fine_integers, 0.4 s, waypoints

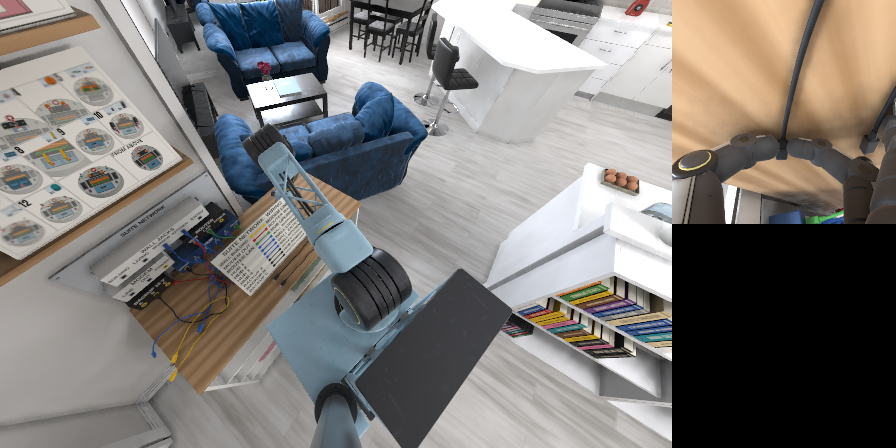R 806 -93 827, 7 42 -91, -92 38 11, 7, tips 0 -18 158, 30 115 165, 0 13 160, -30 103 173. Base. Camera -7 158 1898, 41 -35 -84, -65 -76 0
80587,-9291,82729,-15373,23558,4591,738,0,-1751,15761,3034,11477,16466,0,1317,15996,-3034,10288,17283,0,0,0

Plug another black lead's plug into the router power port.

80550,-9265,83553,-15408,23480,4503,0,0,58,14791,3034,10542,17035,0,-1394,14233,-3034,9722,17479,0,0,1
